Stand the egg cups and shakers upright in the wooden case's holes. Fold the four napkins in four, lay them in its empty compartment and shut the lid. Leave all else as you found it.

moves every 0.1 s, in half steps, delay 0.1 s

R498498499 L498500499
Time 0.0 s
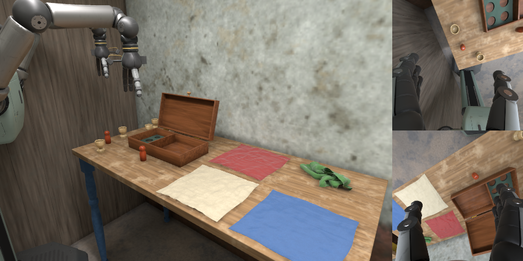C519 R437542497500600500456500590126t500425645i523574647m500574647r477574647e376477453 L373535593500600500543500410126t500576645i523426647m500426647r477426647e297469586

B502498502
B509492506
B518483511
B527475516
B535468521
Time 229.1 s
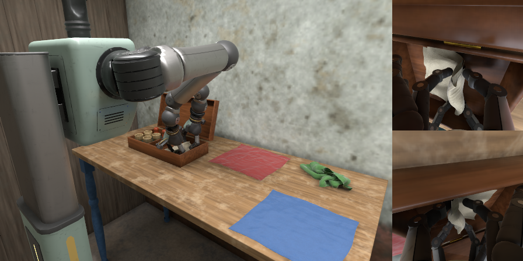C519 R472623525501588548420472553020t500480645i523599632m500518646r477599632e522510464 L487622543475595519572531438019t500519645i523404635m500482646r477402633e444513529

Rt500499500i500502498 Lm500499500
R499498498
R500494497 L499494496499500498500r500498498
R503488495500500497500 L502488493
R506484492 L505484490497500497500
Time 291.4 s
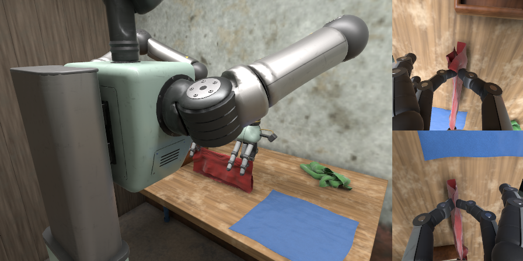C519 R545602450495600494435492424000t500488645i523578645m500503643r477590640e581500395 L502602487496600495565507576000t500509643i523422645m500492645r477422645e443496514

hold
R497498497
hold
hold
hold
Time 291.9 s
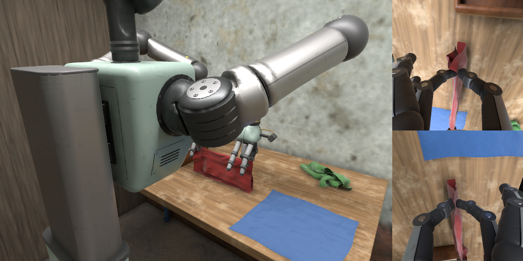C519 R545602450495600494435492424000t500488645i523578645m500503643r477590640e581500395 L502602487495600495565507576000t500509643i523422645m500492645r477422645e443496514

hold
hold
hold
R502506499 L500504500
R503512500 L503510503
R504514505 L506514508
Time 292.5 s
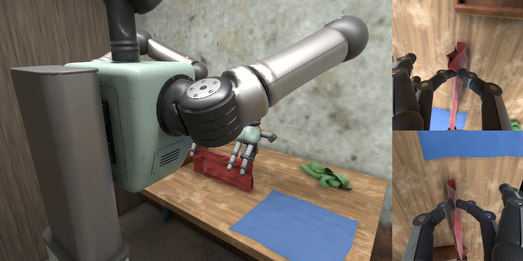C519 R545603450495600494435492424000t500488645i523578645m500503643r477590640e581500396 L502603487495600495565507576000t500509643i523422645m500492645r477422645e443497514

R508514509 L508514512
R510512512 L509512514
R512510514 L510512515
R514510514 L511510517
R516512516 L514512517498500501500
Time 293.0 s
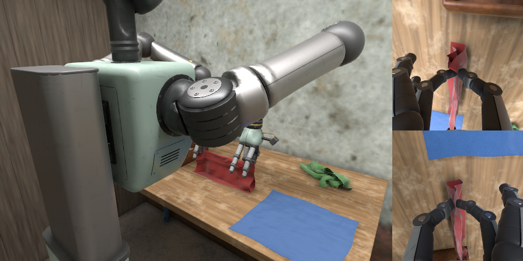C519 R548607453495600494435492424000t500488645i523578645m500503643r477590640e581503398 L505607491495600495565507576000t500509643i523422645m500492645r477422645e445499515

R514514517496500501500 L514514517497500503500
R514518517494500502500 L514516517495500504500
R514518517495500504500 L513516518495500504500
R516516516495500504500 L513518518495500504500
R514518514497500503500 L513518515497500503500
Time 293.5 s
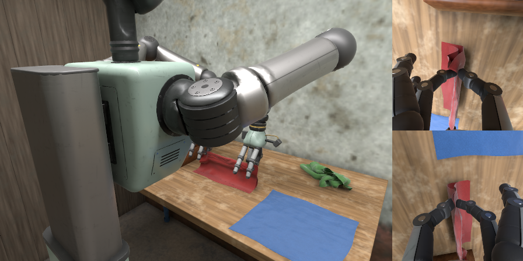C519 R552611458493599491436488424000t500488645i523578645m500503643r477590640e580506402 L509611495493599492564511576000t500509643i523422645m500492645r477422645e450503515

R514520514498500501500 L511518517498500501500
R513518515 L511518517
R512520514 L511520517
R512520514 L510520515
R513520512 L510520515
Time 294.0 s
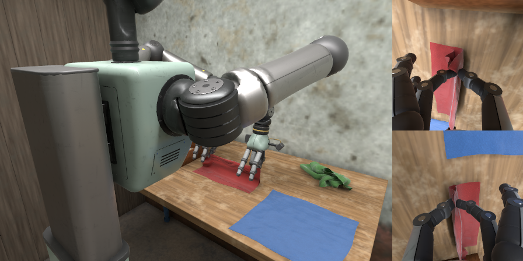C519 R556616462491599489436486425000t500488645i523578645m500503643r477590640e579510407 L513616500491599490564514575000t500509643i523422645m500492645r477422645e454507514

R513520512 L512520514
R512520511 L512520514
R509518511 L509518514
R509518511 L508516512
R508516509 L505516509
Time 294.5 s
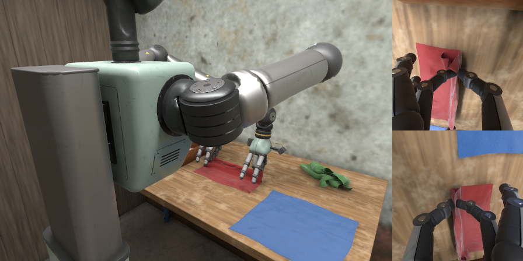C519 R559622466491599489436486425000t500488645i523578645m500503643r477590640e578514410 L516622504491599490564514575000t500509643i523422645m500492645r477422645e458511513

R507512505 L504512507
R504506502 L501506504
hold
hold
hold
R499498496500502500500t500519490i500502499m500481489 Lt500486493i500498499m500524487r500498499
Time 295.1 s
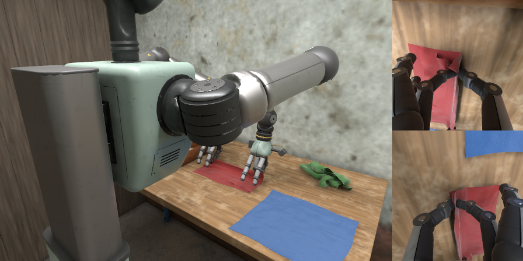C519 R560624468491599489436486425000t500488645i523578645m500503643r477590640e577516412 L517625505491599490564514575000t500509643i523422645m500492645r477422645e459513513

Rt500508495i500511494m500495496r500504497 Lt500496498i500489494m500510495r500488494
Rt500495499i500520488m500511502r500511491 Lt500508501i500480488m500494501r500481489
R499500498t500490500i500518488m500517504 Lt500512502m500488502r500482488
Rt500489501i500513491m500518504r500510492 Lt500513502i500488492m500485503r500487491
Rt500492501i500508493m500510502 Lt500509501i500492494m500490501r500491493
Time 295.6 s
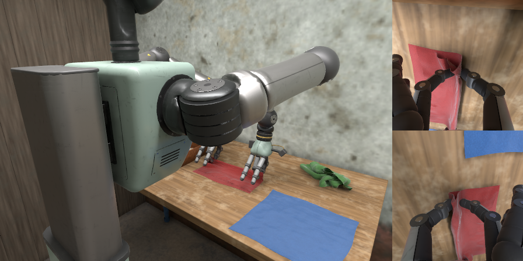C519 R561625468491599489435486425013t500483644i523596634m500514645r477595635e577516412 L517624505491599490564514575013t500516644i523404635m500486646r477404635e459513513

Rt500497500r500507494 Lt500504500i500494495m500497500
Rt500499500r500504497 Lt500501500
R500498500m500499500 L503498500
R504498505 L505498506
R509498511 L508498509
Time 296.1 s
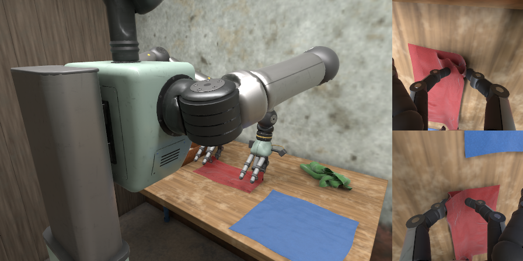C519 R561624468491599489435486425025t500478645i523602629m500520647r477602630e577516412 L518624506491599490564514575024t500522645i523397629m500480646r477397629e459513513

R512496514 L510496512
R513496515 L513494515
R513494515 L512494514e510512497
R513492515e488494513 L512492514e507510499
R513488515 L512488514e509502495
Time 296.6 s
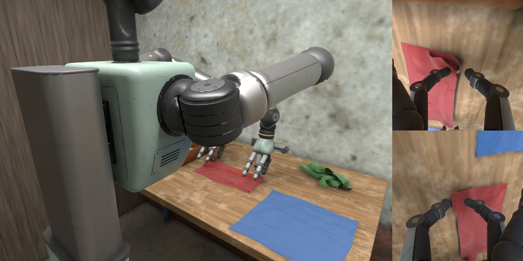C519 R564624472491599489435486425024t500478645i523602629m500520646r477603629e575516415 L521623510491599490564514575024t500522645i523397629m500480646r477397629e462514512

R510482512 L509482511e512498492
R508480509 L506478508e508494494
R505472506502500499500 L505472506502500499500
R501464502503500497500 L500464503503500497500
R497456497506500495500 L496458495505500496500
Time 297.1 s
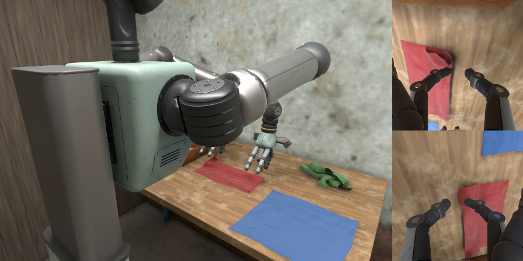C519 R567618475492599489435487425024t500478645i523602629m500520646r477603629e573513416 L524618513491599490564513575024t500522645i523397629m500480646r477397629e463513511

R495454494506500495500 L495456494506500495500
R493460495505500496500 L495462494506500495500
R497472497505500496500 L496472495505500496500
R497486497 L499486498
hold
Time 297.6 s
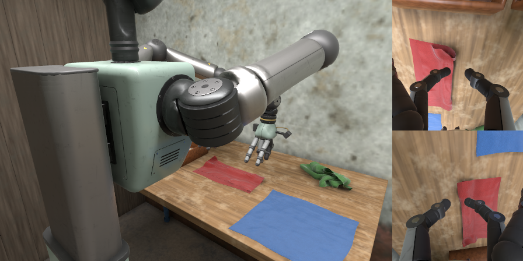C519 R566608475496600494435493424024t500478645i523602629m500520646r477603629e575506411 L523608512496600495565507576024t500522645i523397629m500480646r477397629e457506512

L499498498
hold
hold
hold
R495500497500502500500t500498500m500502500 L500500497500502500500t500502500m500498500
R492500496502506499500t500495500m500506500 L502500496499506498500t500505500m500494500
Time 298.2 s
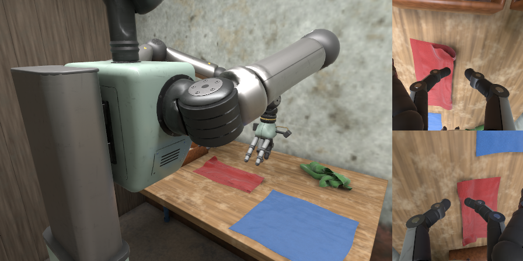C519 R566608475496600494435493425024t500478645i523602629m500520646r477603629e575506411 L523608512495600495565507576024t500522645i523397629m500480646r477397629e457506512

R485500492503512500500t500491500m500509500 L503500495499514498500t500509500m500491500
R478500490504520499500t500489500m500511500 L504500492497520497500t500511500m500489500
R471502488504526499500t500488500m500511500 L507502489498524494500t500512500m500489500
R466502484504530499500t500489500m500510500 L508502488498528494500t500511500m500490500
R465502483507532499500 L509502489498532494500
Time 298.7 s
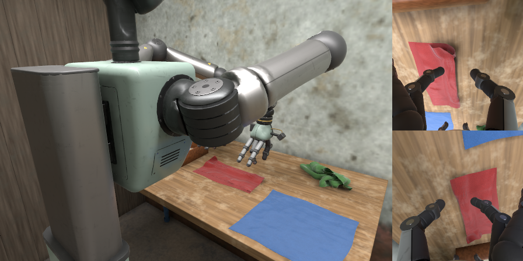C519 R561609472496600498423495437049t500466645i523602629m500533647r477603629e578507408 L525609510497600494577506564049t500534645i523397629m500467646r477397629e457505512

R465502483507532499500e513504481 L511502488496532495500
R463502484507532499500 L510502487496532495500
R463502484507532499500 L510502487498532494500
R463502484506532500500 L508502488498532494500
R463502484504532499500 L508502488496532495500
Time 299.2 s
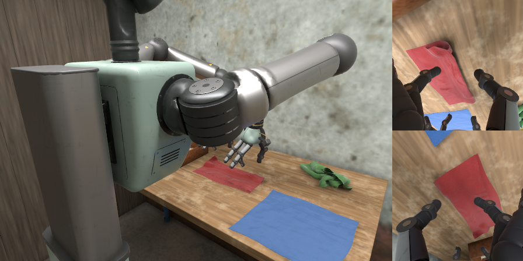C519 R551610468497600506407500463059t500461645i523602629m500537647r477603629e581509403 L528609507500600491593504537060t500539645i523397629m500462646r477397629e459505511

R462502483504532499500 L508502488496532495500
R463502484507532499500 L509502489496530495500
R463502484507532499500 L511502488495532494500
R464504486506530500500 L510504487498532494500e509496492
R468506490504530499500 L508506485496528495500e511496491
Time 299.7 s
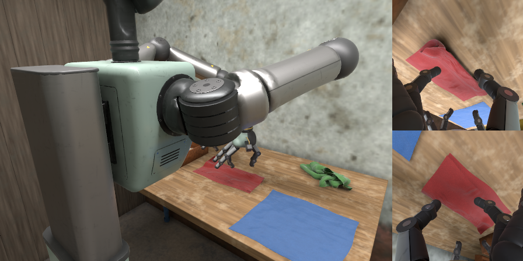C519 R542610465501599512400502492059t500460645i523602629m500537647r477603629e582511402 L531610504501599487600500508060t500540645i523397629m500462646r477397629e461504509

R472510495504528499500 L506510485496526498500e513508494
R476512502504526499500 L506512485497526500500e514520498
R477514507502524499500 L506514482497524500500
R478514508502524499500 L507514481497524500500
R478514508503524497500e483508530 L504514481497524500500
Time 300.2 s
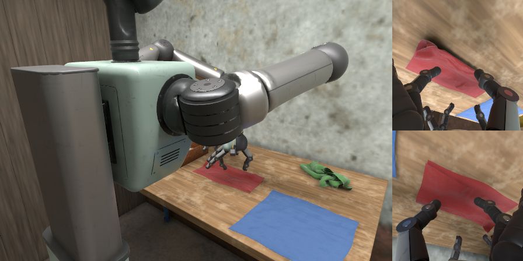C519 R535614465505599514402503518059t500460645i523602629m500537647r477603629e580513407 L533614500499599484599498483060t500540645i523397629m500462646r477397629e465506508

R480514507503526497500e480504530 L507514481497526500500
R478516508503526497500 L507516481498526501500
R478514508504524499500 L506514482497524503500e525518487
R480514507504524499500 L506514482496524501500e518520493
R480516507502526499500 L506516482497526500500e521516488
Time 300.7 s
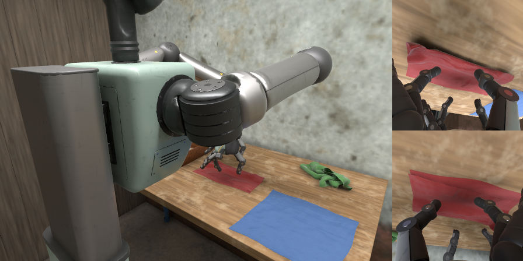C519 R530618468510598516409503540059t500460645i523603629m500537647r477603629e575516416 L535618495494598482592499460060t500540645i523397629m500462646r477397629e471509504

R478516508502524499500 L507514481497524500500e523512483
R478514508504524499500 L507512481497524500500
R480514507504524499500e471502530 L504514481497524500500
R484514506503522497500e469490529 L504514486498522501500
R488512505502518499500e477494522 L502512490498516501500e517516489
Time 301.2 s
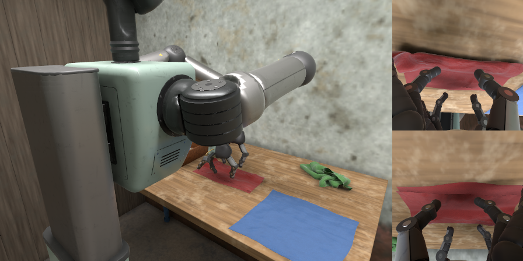C519 R525622470515598515420503561059t500460645i523603629m500537647r477603629e568518424 L537622490489598481580497440060t500540645i523397629m500462646r477397629e476512500

R491516502e488506513 L502516493500508500500e510522497
R494522500 L500522494500504500500e507524499
R496520498500500500500 L499520496e504522502
R499514498 L499514498e503514500
R499510498 L499510498
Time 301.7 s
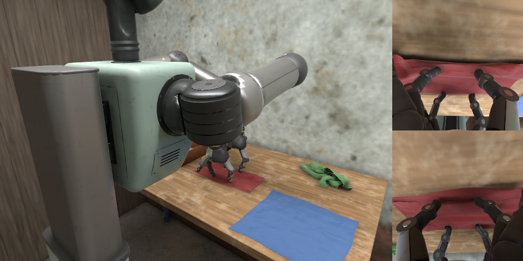C519 R523627471516598515424503565059t500460645i523603629m500537647r477603629e565520427 L537627489488597481576497435060t500540645i523397629m500462646r477397629e479517498

R499510498 L497510497
hold
Rm500502501 L499504498
R500506497499500498500
Rm500503502 Lm500500501
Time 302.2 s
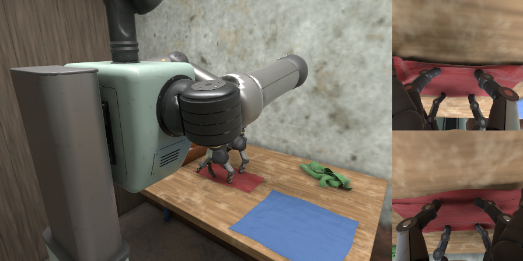C519 R523628471516598516425502566058t500461645i523602629m500536646r477603629e565521427 L537628489487597482576498435060t500540645i523397629m500462646r477397629e480518498

Rt500502500m500500501 Lt500498500m500502501
Rt500503500i500499501m500496501r500499501 Lt500497499i500501501m500505500
Rt500507499i500497503m500491499r500495504 Lt500493499i500504504m500511499r500503502
Rt500508499i500494505m500489499r500494505 Lt500489498i500506505m500517497r500507506
Rt500508499i500494505m500487499r500494505 Lt500488498i500506505m500517497
Rt500507499i500494505m500489499r500494505 Lt500491499i500506505m500511499r500506505
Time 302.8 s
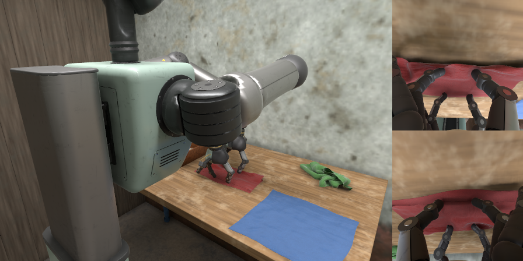C519 R523628471516597516425502566047t500466644i523599632m500531645r477598633e565521427 L537628489487597482576498435041t500532644i523401633m500474644r477401633e480518498

Ri500494505m500494500r500494505 Lt500494500i500506505m500504500r500506505
Rt500504500i500493505r500493505 Li500507505m500500502r500507505
Rm500500501r500497502 Lt500498501i500503502m500499502r500503502
Ri500498501r500502499 Li500499500m500498502r500500499
Rt500500501i500503498m500502502r500506496 Lt500502501i500495497m500496501r500496497
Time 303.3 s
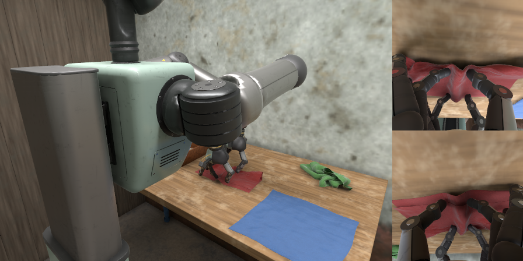C519 R523628471516597515425503566036t500471644i523590639m500524645r477590639e565521428 L537628489488597481576497436027t500525644i523409638m500480645r477409639e480518498

Rt500497501i500509494m500505502r500509493 Lt500506501i500493494m500491501r500491493
Rt500496501i500511491m500508502 Lt500508501m500489502r500490492
Rt500495501i500509493r500506494 Lt500507501i500492494m500489502
Rt500495501m500510502r500504497 Lm500489501
Rt500495500m500511502r500504496 Lm500490501r500498498
